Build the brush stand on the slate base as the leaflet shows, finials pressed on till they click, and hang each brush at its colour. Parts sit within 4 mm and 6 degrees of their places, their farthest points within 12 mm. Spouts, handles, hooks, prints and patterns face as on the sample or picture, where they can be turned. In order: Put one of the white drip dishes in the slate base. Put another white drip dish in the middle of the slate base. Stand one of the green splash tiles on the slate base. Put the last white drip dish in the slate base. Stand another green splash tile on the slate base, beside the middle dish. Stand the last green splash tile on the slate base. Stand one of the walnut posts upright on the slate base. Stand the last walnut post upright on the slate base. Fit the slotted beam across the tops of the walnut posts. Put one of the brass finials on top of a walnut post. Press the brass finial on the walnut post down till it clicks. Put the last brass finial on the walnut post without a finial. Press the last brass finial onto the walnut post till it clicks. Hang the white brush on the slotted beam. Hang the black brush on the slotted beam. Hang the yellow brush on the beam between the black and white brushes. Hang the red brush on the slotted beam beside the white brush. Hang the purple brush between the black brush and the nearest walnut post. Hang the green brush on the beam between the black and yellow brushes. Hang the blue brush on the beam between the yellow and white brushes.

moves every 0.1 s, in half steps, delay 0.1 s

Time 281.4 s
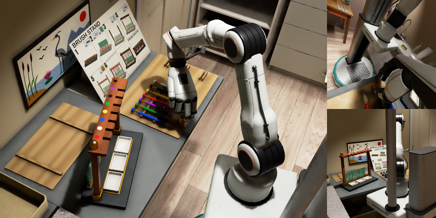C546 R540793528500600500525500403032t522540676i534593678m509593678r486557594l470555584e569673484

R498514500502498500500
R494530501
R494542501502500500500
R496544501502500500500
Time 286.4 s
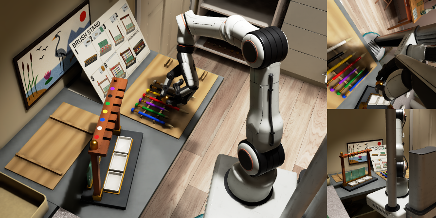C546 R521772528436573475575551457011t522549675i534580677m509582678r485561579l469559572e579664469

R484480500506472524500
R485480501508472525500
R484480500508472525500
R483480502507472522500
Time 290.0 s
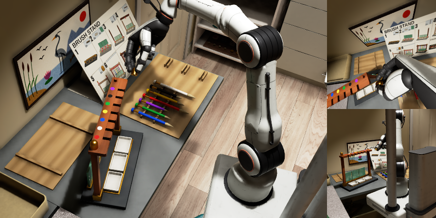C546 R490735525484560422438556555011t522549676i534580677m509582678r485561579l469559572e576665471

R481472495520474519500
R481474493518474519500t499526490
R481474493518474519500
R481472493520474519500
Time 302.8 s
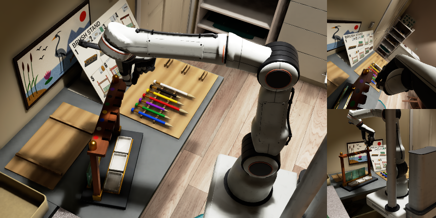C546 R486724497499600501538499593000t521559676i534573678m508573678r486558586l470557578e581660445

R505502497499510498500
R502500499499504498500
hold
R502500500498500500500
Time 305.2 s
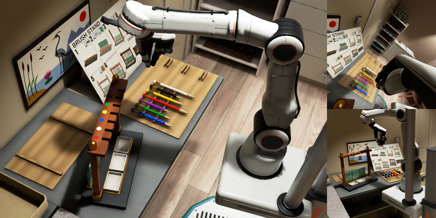C546 R503724526501600500547500588000t522559676i534573678m508573678r486558586l470557578e592661472

B486435499
B486437499
B487439500
B488443500
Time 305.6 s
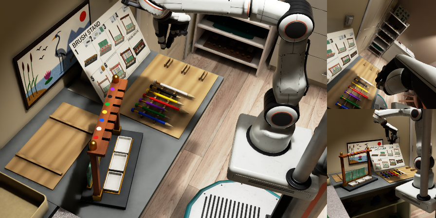C546 R517724552501600500547500588000t522559676i534573678m508573678r486558586l470557578e605661498

B489450500
B491458500
B493467500
B495476500
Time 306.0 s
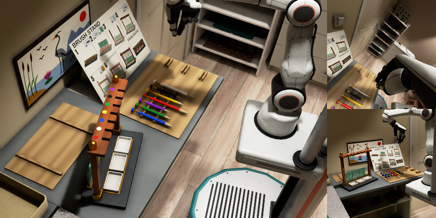C546 R527724571500600500547500588000t522559676i534573678m508573678r486558586l470557578e616661518

B497486500
hold
hold
hold
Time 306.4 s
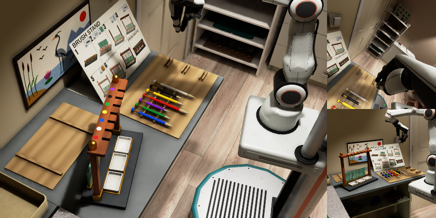C546 R530724575500600500547500588000t522559676i534573678m508573678r486558586l470557578e620661525

hold
hold
hold
R502502500
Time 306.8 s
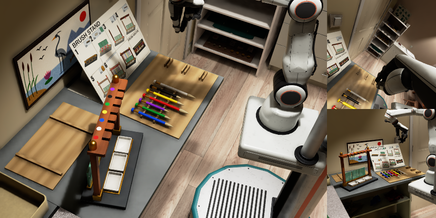C546 R530724575501600500547500588000t522559676i534573678m508573678r486558586l470557578e619661524

R502508500e500510500
R502518500e500520500
R502526500e500530500
R502534500e500536500
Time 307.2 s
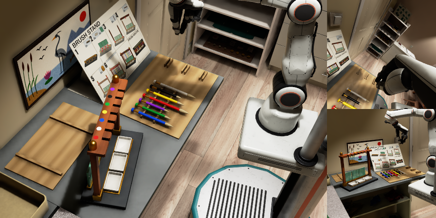C546 R530727575501600500547500588000t522559676i534573678m508573678r486558586l470557578e619663524

R502544500e500540500
R502552500e500542500
R502546500e500542500
R502540500e500542500
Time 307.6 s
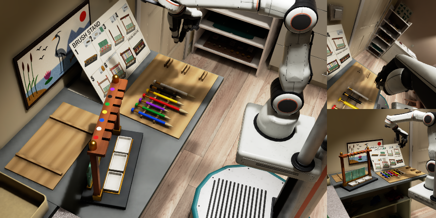C546 R530738575501600500547500588000t522559676i534573678m508573678r486558586l470557578e619671524

R502540500e500542500
R502540500e500542500
R502538500e500542500
R502538500e500542500
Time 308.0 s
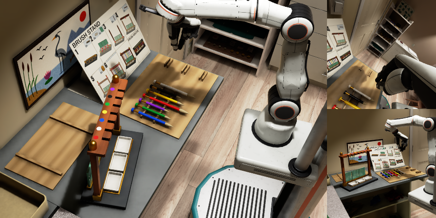C546 R530747575501600500547500588000t522559676i534573678m508573678r486558586l470557578e619680524

R502542500e500542500
R502540500e500540500
R502540500e500540500
R502538500e500540500
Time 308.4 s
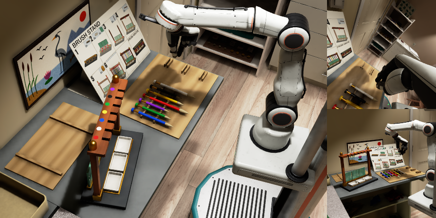C546 R530756575501600500547500588000t522559676i534573678m508573678r486558586l470557578e619689524

R502538500e500540500
R502536500e500540500
R502536500e500540500
R502540500e500540500
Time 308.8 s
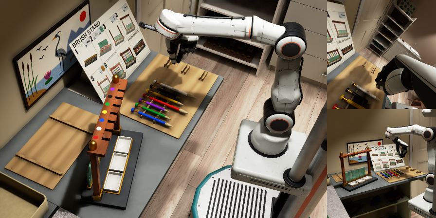C546 R530765575501600500547500588000t522559676i534573678m508573678r486558586l470557578e619698524

R502540500e500540500
R502538500e500540500
R502536500e500540500
R502538500e500540500
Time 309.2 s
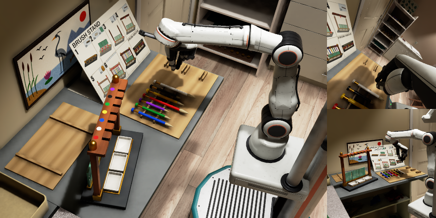C546 R530773575501600500547500588000t522559676i534573678m508573678r486558586l470557578e619707524

R502538500e500540500
R502534500e500540500
R502524500e500538500
R502514500e500526500
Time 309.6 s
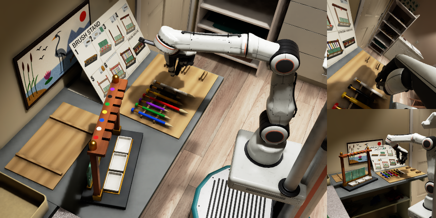C546 R530781575501600500547500588000t521559676i534573678m508573678r486558586l470557578e619716524

hold
hold
hold
hold
hold
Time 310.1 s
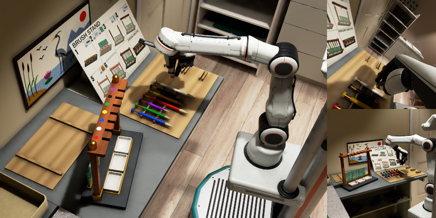C546 R530782575501600500547500588000t522559676i534573678m508573678r486558586l470557578e620719524

R502502500
R502512500t500501500i499500500m501500500r500500501l500500501
R501524502t500495500i500505500m501506500r500500503l500499502
R503538505t500490500i501510500m500511500r500499506l500499502
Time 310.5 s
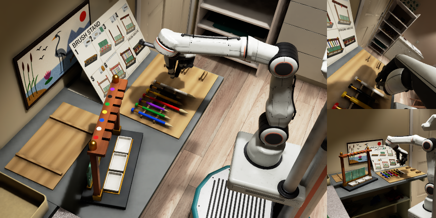C546 R530784575501600500547500588000t522559677i533574678m509573678r486558587l470557578e619719524

R502544507t500489500i502514502m500511500r500499506l500500502
R502536507i500507500r500500503l500500502
R503524505r500500502l501500502
R502512500l501500502
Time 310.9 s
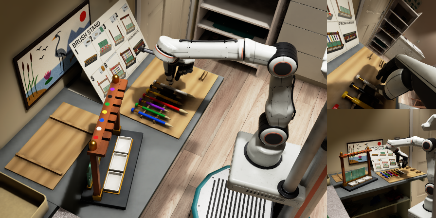C546 R530793577501600500547500588016t521548677i534586678m509585678r486557593l469556581e619719525

R502504500l501500502
R502498500l500500502
hold
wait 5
R500498500
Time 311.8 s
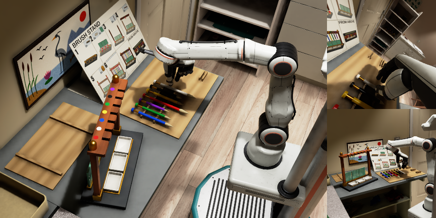C546 R530794577501600500547500588016t522548677i534585678m509585678r486557594l469556584e619719525

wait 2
R502500500
R502502500
R496512501500500502500
R489522501
R491532502501500502500
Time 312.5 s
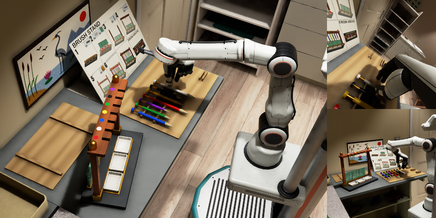C546 R529795577500600500547500588016t522548677i534585678m509585678r486557594l469556584e618719525

R496538501
R500534502500500502500
R500524500
R502512500
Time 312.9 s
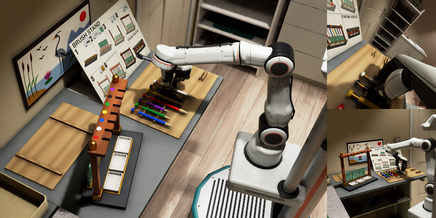C546 R527803577499600500547500588016t522548677i534585678m509585678r486557594l469556584e616720525

hold
hold
hold
Rt499498500
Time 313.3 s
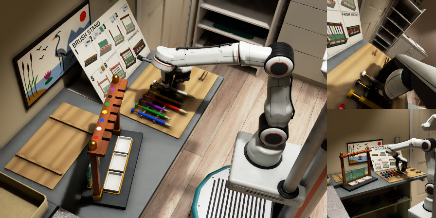C546 R527804577499600500547501588015t522549676i534585678m509585678r486557594l469556584e616720525

hold
hold
Rt499498501
hold
